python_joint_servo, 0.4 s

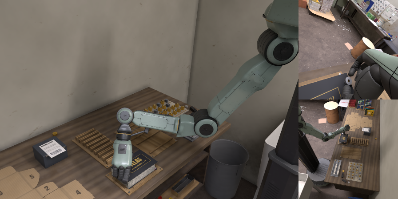R joints -52 26 72 37 -97 -85, 314 499 49, 0 0 -100, -79 62 0, 15, tips 22 32 129, 23 80 130, 8 53 89, -13 49 79. Torso joints 756. Base. Camera -426 928 899, 71 -51 -48, -57 -82 3
arm.servo_j([-0.907, 0.456, 1.259, 0.652, -1.685, -1.479])
arm.gripper.move(0.015)
arm.move_thumb(0.022, 0.032, 0.129)
arm.move_index(0.023, 0.080, 0.130)
arm.move_middle(0.008, 0.053, 0.089)
arm.move_ring(-0.013, 0.049, 0.079)
torso.move(0.756)
base.move(0.000, 0.000, 0.000)

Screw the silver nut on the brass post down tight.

arm.servo_j([-0.907, 0.456, 1.259, 0.651, -1.684, -1.477])
arm.gripper.move(0.007)
arm.move_thumb(0.022, 0.037, 0.129)
arm.move_index(0.023, 0.073, 0.131)
arm.move_middle(0.008, 0.052, 0.089)
